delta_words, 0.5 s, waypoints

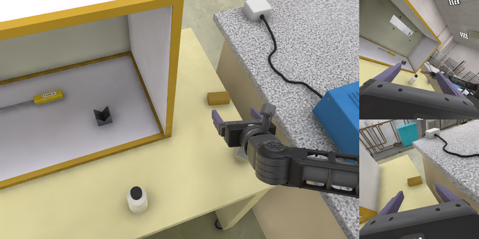R 195 702 442, -9 60 80, 99 0 11, 98. L -208 506 -65, 24 7 97, 89 -42 -18, 110. Camera 771, 6 86 51, 100 -7 0

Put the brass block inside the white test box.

R left 26 down 32 away 74 tipaway 1 ccw 1 L away 1
